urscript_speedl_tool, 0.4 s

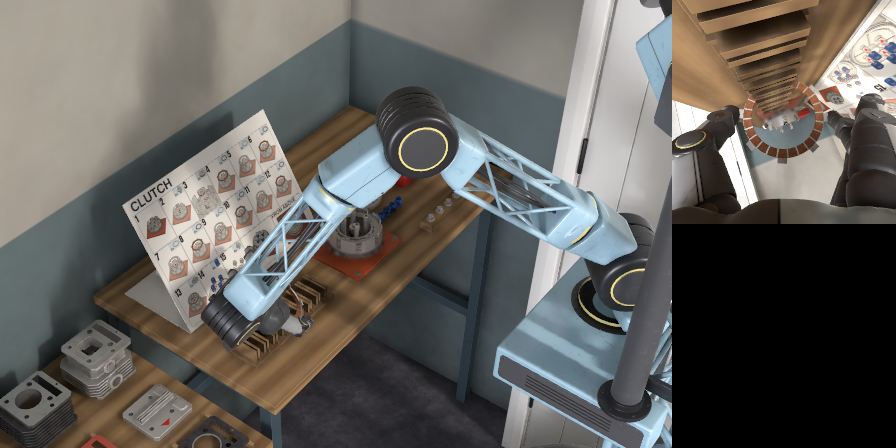R -102 1410 1432, 25 59 77, -74 -39 54, 118, tips 0 -72 176, 30 106 172, 0 69 179, -30 109 169. Base. Camera 1486, 1 65 76, 100 -1 0

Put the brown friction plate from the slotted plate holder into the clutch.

speedl(in_tool([-0.037, 0.020, -0.030, 0.00, 0.00, 0.00]), a=5)
rq_move(83)
set_thumb([0.000, 0.000, 0.000])
set_index([0.000, 0.000, 0.000])
set_middle([0.000, 0.000, 0.000])
set_ring([0.000, -0.005, 0.001])
set_base([0.000, 0.000, 0.000])
